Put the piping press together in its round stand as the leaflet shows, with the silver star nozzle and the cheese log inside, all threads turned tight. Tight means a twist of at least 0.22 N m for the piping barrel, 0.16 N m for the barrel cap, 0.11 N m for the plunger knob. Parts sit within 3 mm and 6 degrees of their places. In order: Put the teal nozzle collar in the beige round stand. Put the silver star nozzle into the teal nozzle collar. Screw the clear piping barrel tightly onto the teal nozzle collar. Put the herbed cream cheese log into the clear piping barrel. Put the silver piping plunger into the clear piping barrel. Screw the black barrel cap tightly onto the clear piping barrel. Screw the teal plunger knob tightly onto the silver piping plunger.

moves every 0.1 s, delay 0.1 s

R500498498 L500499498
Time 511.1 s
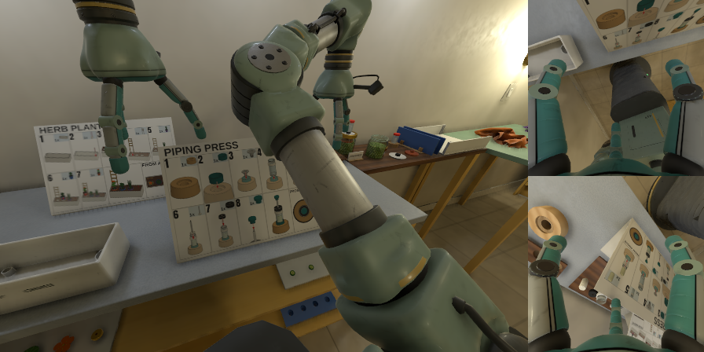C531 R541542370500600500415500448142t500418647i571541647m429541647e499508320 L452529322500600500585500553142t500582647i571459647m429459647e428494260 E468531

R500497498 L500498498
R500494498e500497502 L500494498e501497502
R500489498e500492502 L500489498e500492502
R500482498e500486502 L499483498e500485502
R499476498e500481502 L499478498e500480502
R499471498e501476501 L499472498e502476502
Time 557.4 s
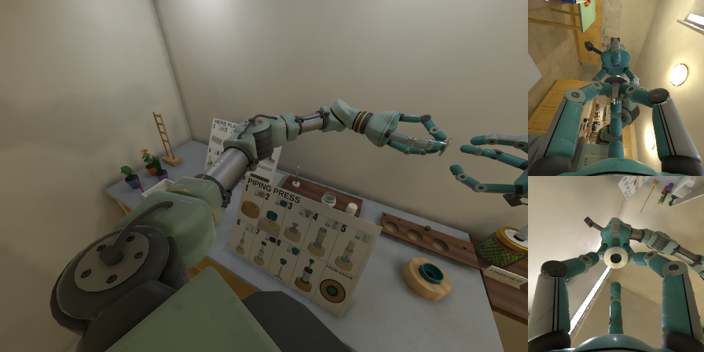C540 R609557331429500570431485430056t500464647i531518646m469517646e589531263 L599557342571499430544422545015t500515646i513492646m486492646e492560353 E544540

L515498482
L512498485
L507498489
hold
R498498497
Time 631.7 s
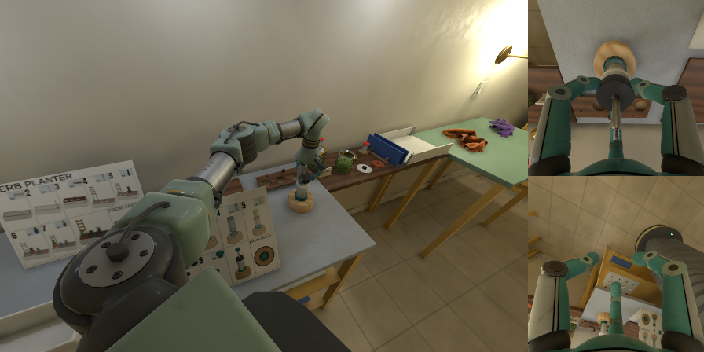C540 R652594257500600500404500472055t500464647i531518647m469518647e585510255 L541626394499600500439500421049t500531646i528484646m470483646e481566355 E544540

Li481510493m520510492
hold
hold
L500502498500507500500
L500504498500515500500
L499504498500527500500
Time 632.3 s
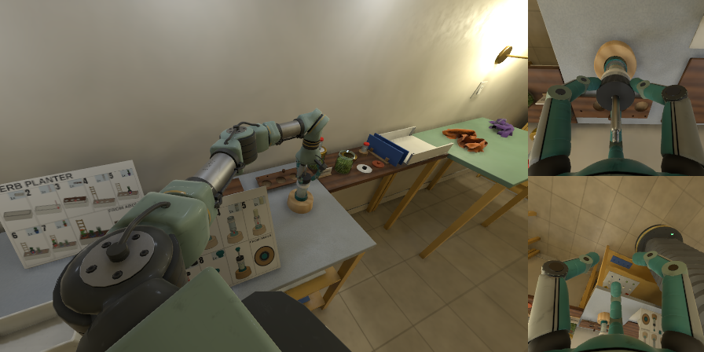C540 R652594257500600500404500472055t500464647i531518647m469518647e585511256 L541626395500600501438500422049t500531646i528484646m470483646e481566356 E544540

L498505498500539500500t500486495i480511492m522511492
L498505498500552501500
L499505498500562501500t500485495i479512492m523512491
L499504499500568501500
L499504499500570500500
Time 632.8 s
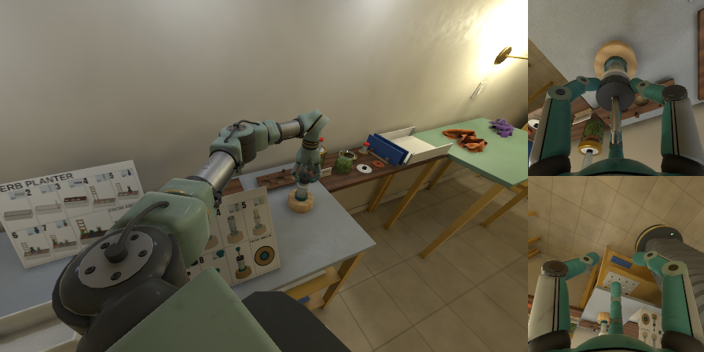C540 R652594257500600500404500472055t500464647i531518647m469518647e585511256 L541627395500600501405500469049t500531646i528483646m470483646e481564356 E544540

L499504499501571500500
L499505499501571500500
L500505499501572500500
L500504499500572500500
L500504499500572500500
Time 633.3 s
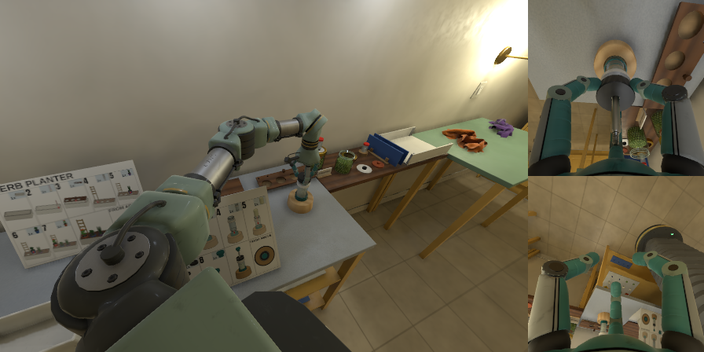C540 R652594257500600500404500472055t500464647i531518647m469518647e585511256 L541627395501600501423500564049t500531646i528484646m470483646e481561357 E544540

L500505499500571500500
L501505498501571500500
L501504498501571500500
L501504498501572500500
L501505498500572500500
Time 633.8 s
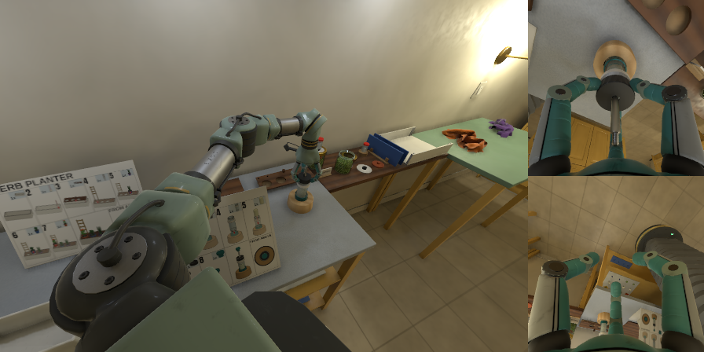C540 R652594257500600500404500472055t500464647i531518647m469518647e585511256 L541627396502600500515500599049t500531646i528484646m470483646e482559357 E544540

L501505497500572500500
L501504497500571500500
L501504497500571500500
L501505496500571500500m523511491
L500505496500572500500
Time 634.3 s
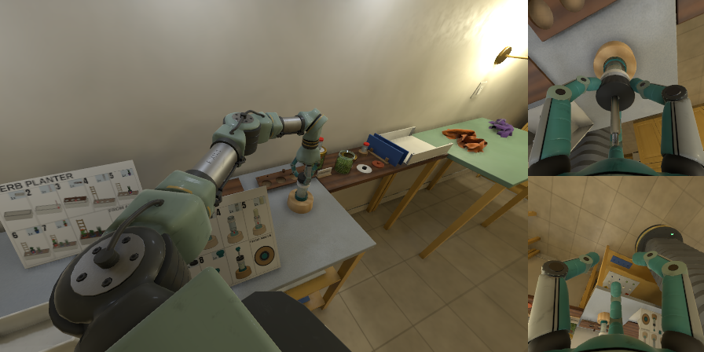C540 R652594257500600500404500472055t500464647i531518647m469518647e585511256 L542627396501600499592499538049t500531646i528484646m470483646e484557356 E544540

L500504496500572500500
L500504496500572500500
L500504496500571500500
L499504496500571500500
L499504496500571500500
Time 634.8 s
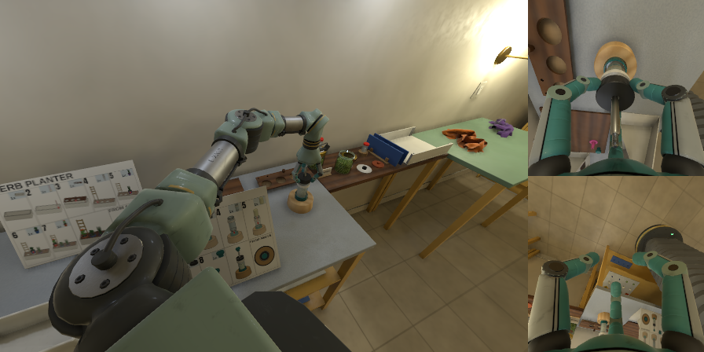C540 R652594257500600500404500472055t500464647i531518647m469518647e585511256 L542627395500600499581499441049t500531646i528484646m470482646e484555356 E544540

L498504496500572500500
L498505496500570500500
L498504497500562501500
L499504497500551501500t500489497i485509495m517508495
L499501497500533500500t500496499i495503499m506503499
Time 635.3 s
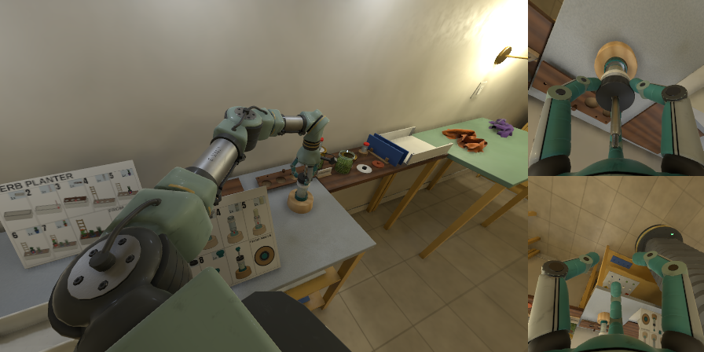C540 R652594257500600500404500472055t500464647i531518647m469518647e585511256 L542627395500600500494500400049t500531646i528484646m470483646e484553356 E544540

L499499497t500501500i501500500m500499500
L498497498t500502500i502499500m499499500
L499496499t500503500i503499500m498498500
L499496499500494500500t500504500i503498500m497498500
L499496499500486500500
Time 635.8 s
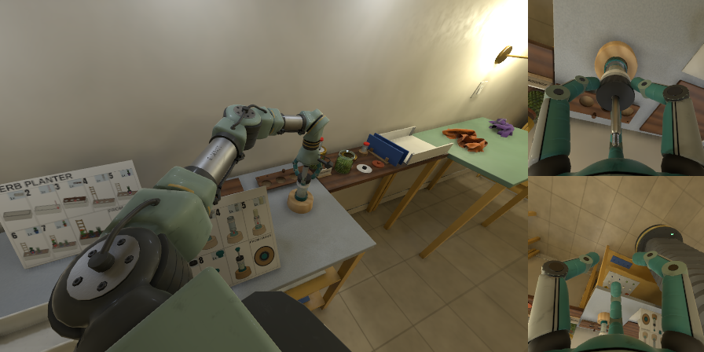C540 R652594257500600500404500472055t500464647i531518647m469518647e585511256 L541627395500600500466500406054t500533646i530482646m468482646e483553356 E544540

L499497498500473500500t500503500i502499500m499500500
L499497498500461500500t500503500i502499500
L499498498500447500500
L499498498500436500500
L499499498500430500500
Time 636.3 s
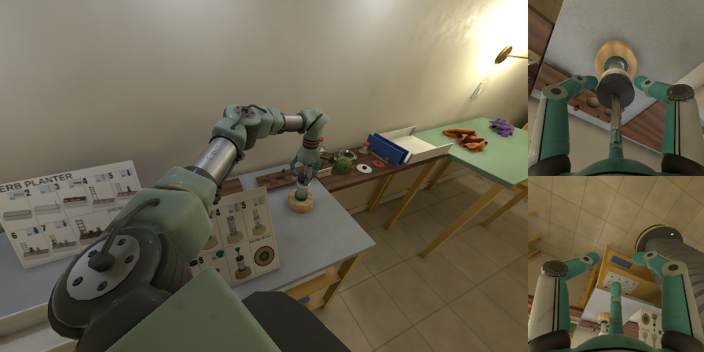C540 R652594257500600500404500472055t500464647i531518647m469518647e585510256 L541626395500600500507500400061t500538646i533480646m466481646e483553356 E544540

L499499498500427500500
L499498498500426500500
L499498498500425500500
L500498498500425500500
L500498497500425500500
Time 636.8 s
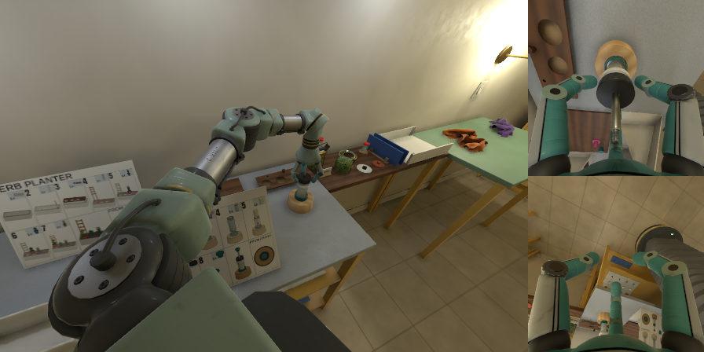C540 R652594257500600500404500472055t500464647i531518647m469518647e585510256 L541626395500600499590500456062t500539646i533480646m466481646e483554356 E544540

Re503505501 L499499498500425500500e504510499
L499498498500425500500
L499499498500425500500t500501500
L499498498500426500500
L499499497500426500500
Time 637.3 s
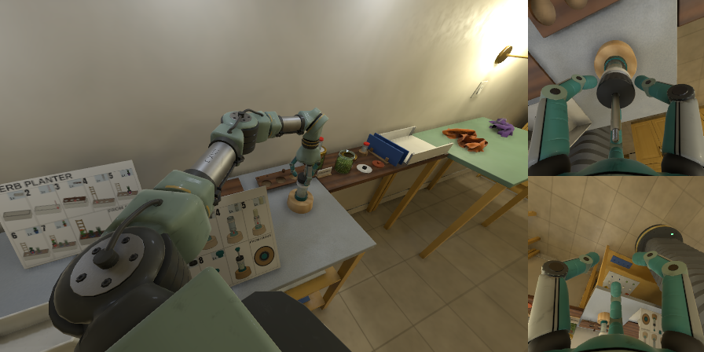C540 R652594257500600500404500472055t500464647i531518647m469518647e585511256 L541626395501600500580500560062t500539646i533480646m466481646e482557356 E544540

L500498498500426500500
L500498497500425500500
L500498498499425500500
L500499497499425500500
L499499498499425500500
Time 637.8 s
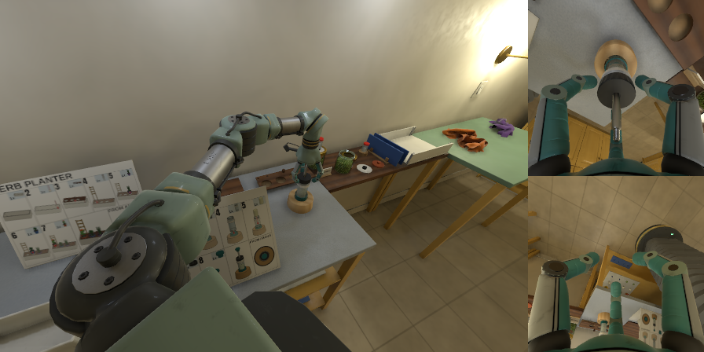C540 R652594257500600500404500472055t500464647i531518647m469518647e585511256 L541626395501600500485500599062t500540646i533480646m466481646e481559356 E544540

L500498498500425500500
L499498498500426501500
L499498498500426501500
L500498497500426500500
L500498498500425500500
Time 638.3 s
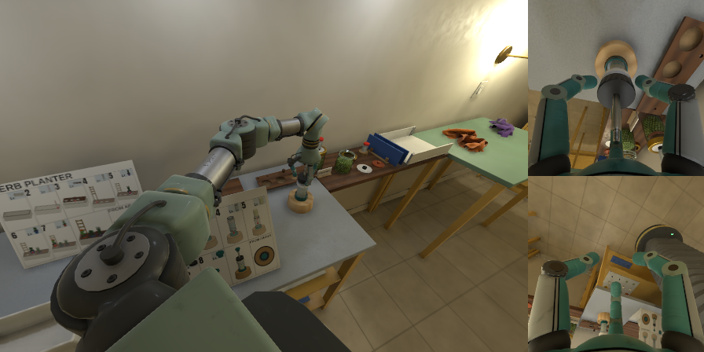C540 R652594257500600500404500472055t500464647i531518647m469518647e585511256 L541626395500600500405500532062t500540646i533480646m466481646e481561356 E544540

L499499498500427500500
L499499498500436500500
L499498498500448500500t500497500i498502500m503502500
L500498498500465500500t500496500i497502500m504502500
L500498498500480500500m504502500
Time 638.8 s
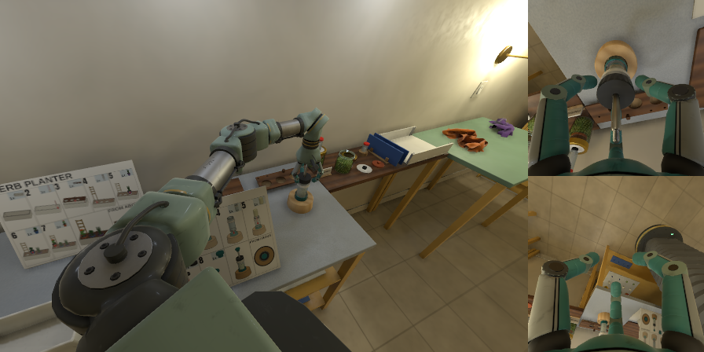C540 R652594257500600500404500472055t500464647i531518647m469518647e585511256 L541626395500600500421500439062t500539646i533480646m466481646e481564356 E544540

L500499497t500496500i497502500m504502500
L499499498500497500500t500496500i497502500m504502500
Lt500496501i497502501m499500500
L499499498t500497499i495503499m506503498
Lt500487496i483510494m518511493
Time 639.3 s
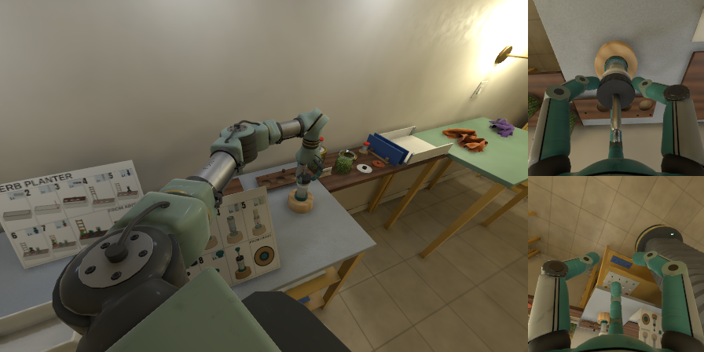C540 R652594257500600500404500472055t500464647i531518647m469518647e585511256 L541626395500600500433500426053t500534647i530483647m469482647e481565356 E544540

Lt500479491i472516486m529517486
Lt500479492m529517486
Lt500480492i474515487m527516487
L500499498500504500500t500482493i475514488m526515488
L500502498501510500500i476513489m525514489
L500503498501521500500
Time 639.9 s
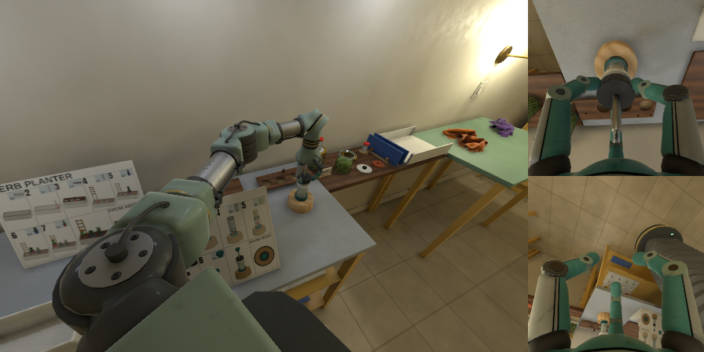C540 R652594257500600500404500472055t500464647i531518647m469518647e585511256 L541627395500600500431500427049t500532646i528484646m471484646e481565356 E544540

L499504498501533500500
L499504498500545500500
L499504498500556500500
L498504498500564500500
L498504498500568500500i476514488m527514488
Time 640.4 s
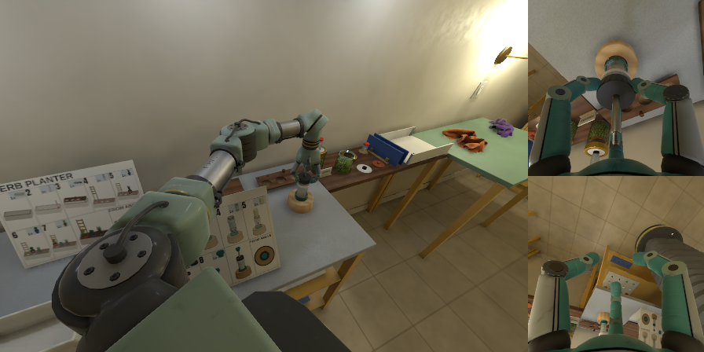C540 R652594257500600500404500472055t500464647i531518647m469518647e585511256 L541627395501600501403501476049t500532645i528484646m471484646e481564356 E544540

L498503498500570500500
L499503498500570500500
L499503498500570500500
L499504498500570500500
L499504498501570500500t500481493i475514488m528514487
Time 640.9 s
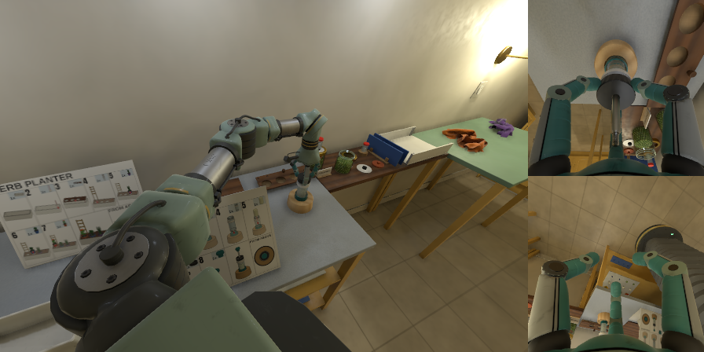C540 R652594257500600500404500472055t500464647i531518647m469518647e585511256 L541627395501600500427501569049t500532645i528484645m471484646e481561356 E544540

L499503498501570500500
L499503499501570500500
L500503499500569501500
L500503499500569501500
L500503498500570500500
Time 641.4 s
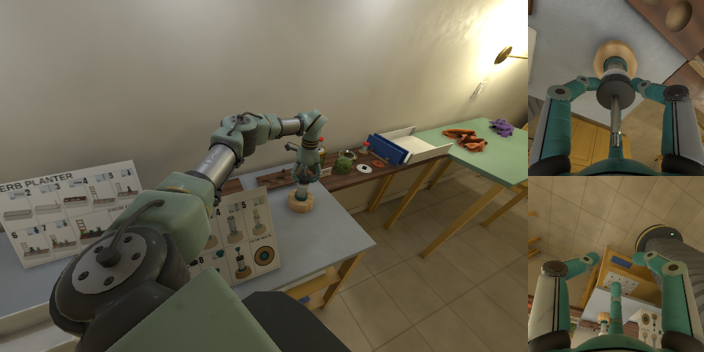C540 R652594257500600500404500472055t500464647i531518647m469518647e585511256 L541627396501600500519500598049t500532645i528484645m471483646e482559356 E544540

L500503498500570500500
L500503498500570500500
L500503498501570500500
L500503498501570500500
L500503497500570500500
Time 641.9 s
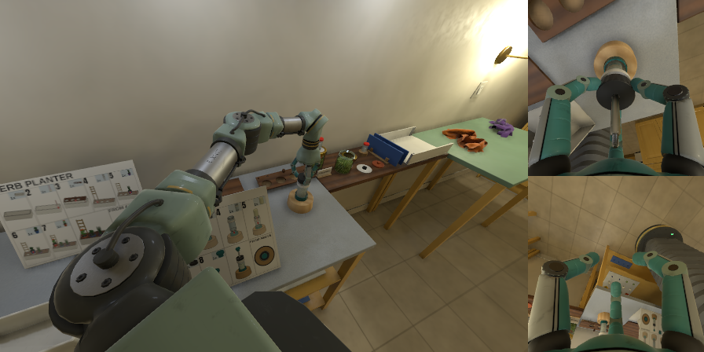C540 R652594257500600500404500472055t500464647i531518647m469518647e585511256 L541627396501600499593500537049t500532645i528484645m471483646e483557356 E544540

L500503497500570500500
L500503497500570500500i474513488
L500503497500570500500
L500503497500570500500
L500503497500570500500
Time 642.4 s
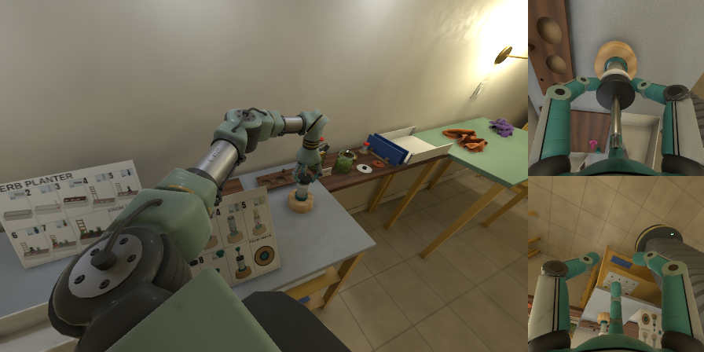C540 R652594257500600500404500472055t500464647i531518647m469518647e585511256 L542627395500600499581500441049t500532645i528483645m471483646e484555356 E544540

L499503496500565500500
L499503496500557500500
L499502497500542500500t500490497i486507495m515507495
L499499498500524500500t500500501i499500500m500500501
L499497498t500502500i501499500m499499500
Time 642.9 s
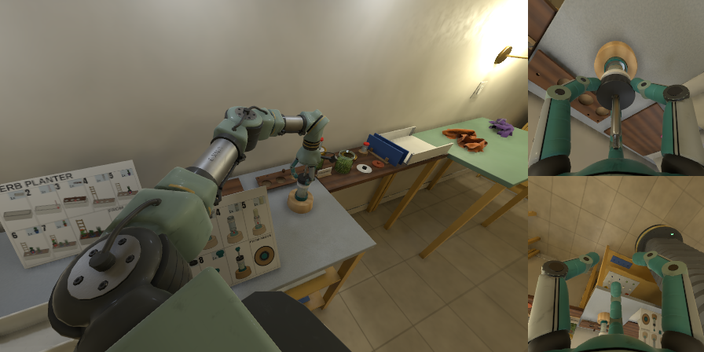C540 R652594257500600500404500472055t500464647i531518647m469518647e585511256 L541627395500600500513500401050t500532645i528483645m471483646e484554356 E544540

L498497499t500503500i502499500m498499500
L498497499500497499500t500503500i503499500m498499500
L498497498500490499500t500502500
L499497498500479500500m499499500
L499498497500468500500
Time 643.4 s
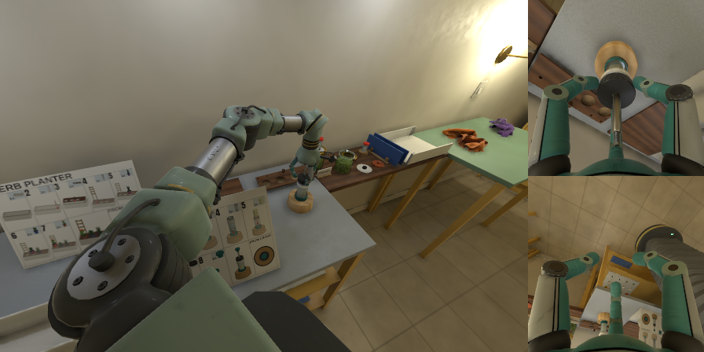C540 R652594257500600500404500472055t500464647i531518647m469518647e585511256 L541627395500600500514500401057t500536646i531481646m468482646e483553356 E544540

L500499498500456500500t500502500i502499500m499499500
L500499498500447500500
L500498498500441500500t500502501i502499501
L499498498500439500500t500502501m499499501
L499498498500438500500
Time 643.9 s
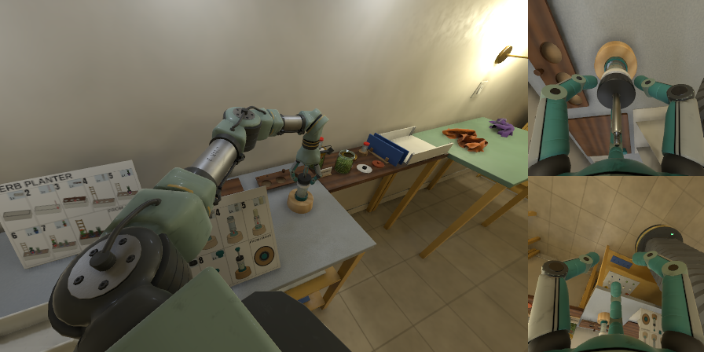C540 R652594257500600500404500472055t500464647i531518647m469518647e585511256 L541627395500600499574499433061t500538646i534480646m467481646e483554356 E544540

Re503503500 L499498498500437500500m499499500e505509499
L499498497500437500500
L499499497500437500500
L499499498500437500500
L499498498500437501500
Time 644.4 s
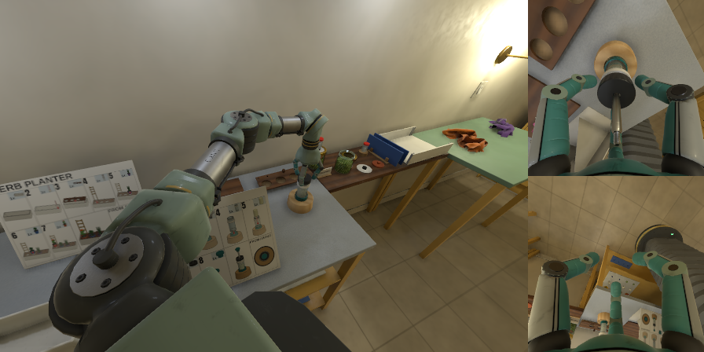C540 R652594257500600500404500472055t500464647i531518647m469518647e585510256 L541627395501600500598499518063t500539647i534480647m466480646e482556356 E544540

L499498498499437500500
L500498498500437500500
L500499498500441500500
L500498498500448500500
L499498498500460500500t500495500i496503500m504503500
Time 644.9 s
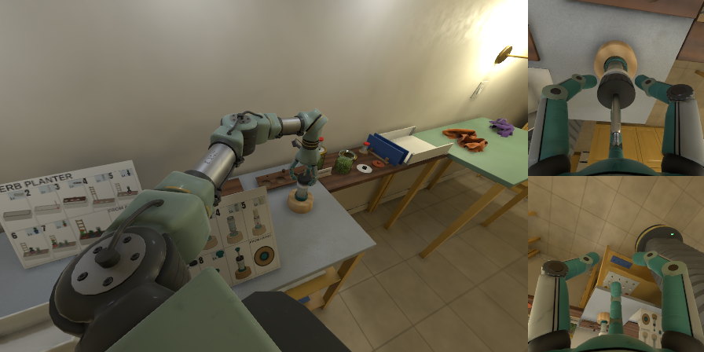C540 R652594257500600500404500472055t500464647i531518647m469518647e585510256 L541627395501600500548500588063t500539647i534480647m466480646e482558356 E544540

L499498498500474500500
L499499497500486500500t500495500i496503500
Lt500495500i496502500m504502500
Lt500495499i494503499m506503499
L500499498t500486495i483510493m518510493
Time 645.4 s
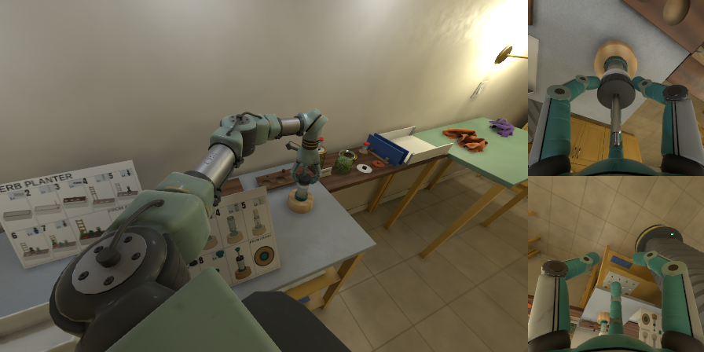C540 R652594257500600500404500472055t500464647i531518647m469518647e585510256 L541627395501600500518500598053t500534647i530483647m470482647e481559356 E544540

Lt500478491i473516487m527516487
Lt500479492i475514488m525515488
Lt500482493i476513489m523514490
Lt500483494i477512490m522513491
L499499498500502500500i478512491m521513491
L500501498500514499500t500484494i479512491
L500503498500526499500
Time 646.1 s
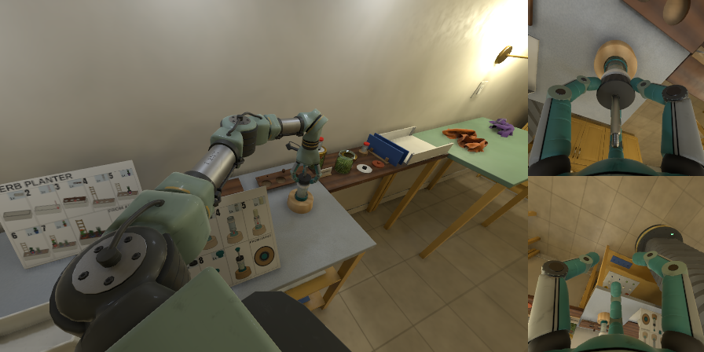C540 R652594257500600500404500472055t500464647i531518647m469518647e585510256 L541627395501600500520500598049t500532646i528484646m471483646e481559356 E544540

L500504498500536499500m521512491
L499505499500540499500
L500506499500541499500
L500508499500542500500t500482494i478513491m523513491
L500509498500542500500
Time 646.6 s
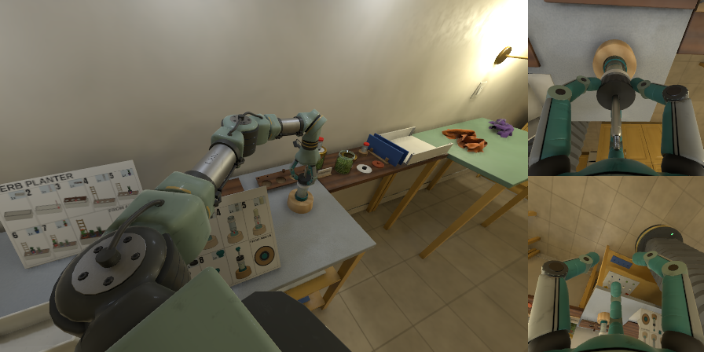C540 R652594257500600500404500472055t500464647i531518647m469518647e585511256 L542628396502600499565499576049t500532646i528484646m471483646e482558356 E544540

L499510498500542500500i477513490m524513490
L499511499500542500500
L499512499500542500500
L499512499500542501500
L499511499500542501500t500482493m525513490
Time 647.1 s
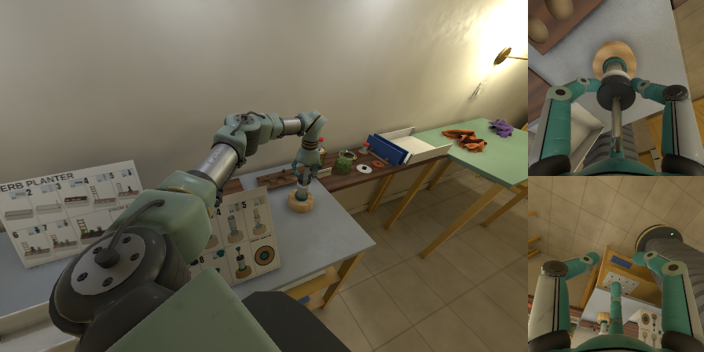C540 R652594257500600500404500472055t500464647i531518647m469518647e586511257 L542628396502600498597499525049t500532646i526483645m469485646e484558357 E544540

L500511499500542501500t500481493i478515490m527512489
L500511498500542501500t500481493i478516490m527513489
L499511498500542500500t500481493m528513489
L499511497500540500500t500481493i477517489
L499511498500529500500m529513488
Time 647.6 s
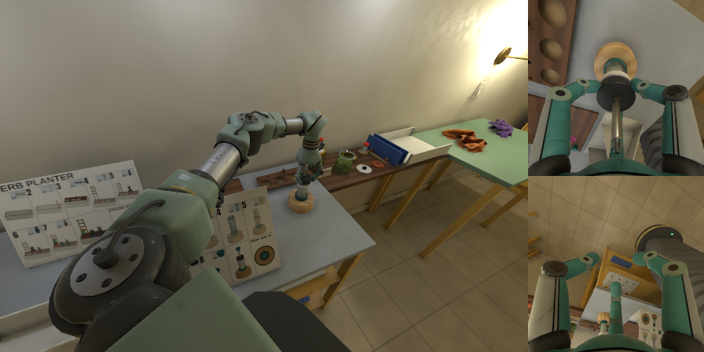C540 R652594258500600500404500472055t500464647i531518647m469518647e586511257 L542628397501600498594499467049t500531645i525482645m468485645e486557356 E544540

L499511498t500480493
hold
hold
hold
L498506497501501500500
L498501497502499500500
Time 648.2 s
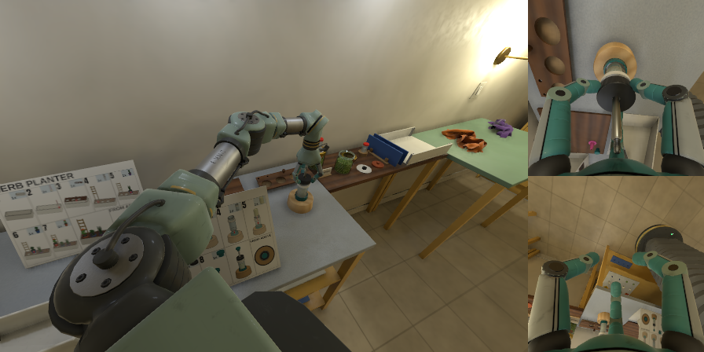C540 R652594258500600500404500472055t500464647i531518647m469518647e586511257 L542628396500600498587499450049t500531645i525482645m468485645e486557356 E544540

L498497497501497500500
L498495497501496500500t500480492i476517488m529514488
L498495497
hold
L499496497
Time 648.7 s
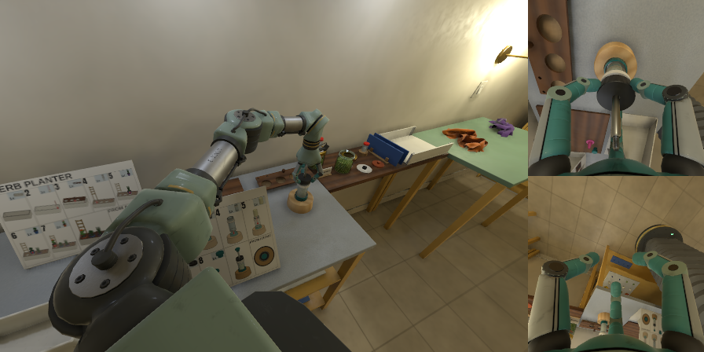C540 R652594257500600500404500472055t500464647i531518647m469518647e585511255 L541628395500600499588500453049t500531645i526483645m469484645e483555355 E544540

L500498498t500485495i480511492m521512493
Lt500495498i493504498m507504498
Lt500501500i501500500m499500500
Lt500502500i502499500m499499500
Lt500503500i503499500m498498500
